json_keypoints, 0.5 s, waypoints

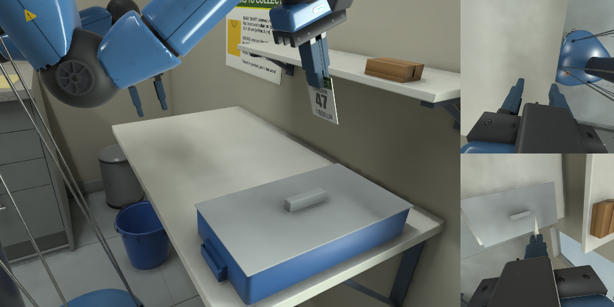R 566 -235 1145, 35 7 -93, 92 18 36, 1. L 322 117 1004, 18 -18 -97, -98 -12 -16, 50. Base. Camera 286 -679 1257, 26 86 -44, 96 -29 1
{"right": {"points": [524.0, -242.9, 1257.0, 556.6, -236.6, 1141.2, 575.7, -232.9, 1148.7]}, "left": {"points": [300.4, 137.8, 1119.9, 287.7, 112.6, 998.1, 356.7, 120.9, 1009.5]}, "base": [0.0, 0.0, 0.000]}

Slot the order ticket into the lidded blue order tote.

{"right": {"points": [406.7, -262.3, 1135.7, 408.2, -262.1, 1015.3, 427.7, -258.3, 1017.2]}, "base": [-0.1, 0.0, 0.000]}
